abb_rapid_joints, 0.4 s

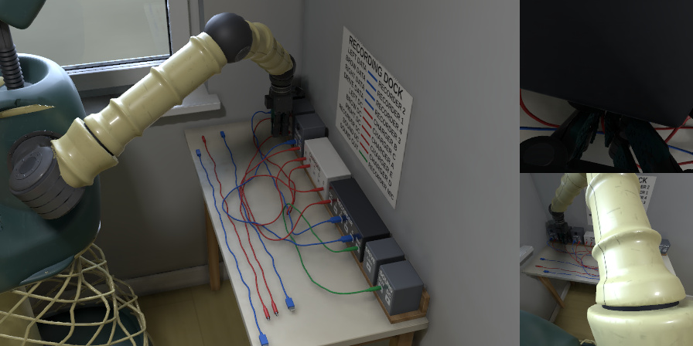R joints 120 -7 38 77 -37 -55 58, 804 158 822, -1 0 -100, -14 -99 0, 8. Torso joints 534. Base. Camera 76 -1419 1904, 31 75 -59, 92 -39 0
MoveAbsJ [119.7,-6.7,38.0,76.6,-36.7,-54.6,57.8], vmax, fine, tool0;
g_MoveTo 8.1;
Set_torso [533.7];
Set_base [0.0,0.0,0.0];

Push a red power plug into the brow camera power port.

MoveAbsJ [119.1,-6.7,37.8,75.4,-36.9,-54.6,57.0], vmax, fine, tool0;
g_MoveTo 0.4;
Set_base [0.2,0.0,0.0];
